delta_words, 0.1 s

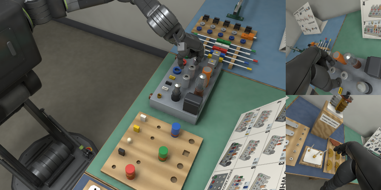R -328 559 100, 0 100 0, 72 0 -70, 96, tips 15 -12 123, 21 106 124, 4 106 125, -13 107 122, -28 104 102. L 160 635 671, 1 100 1, -94 2 -33, 24, tips 15 -20 124, 15 -74 126, 6 -44 74, -10 -40 66, -21 -39 60. Base. Camera 807, 0 77 64, 100 1 0

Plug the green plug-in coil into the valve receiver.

R right 0 L left 5 down 1 near 11 cw 1 open 1t500501500i500500500m500500500l500500500
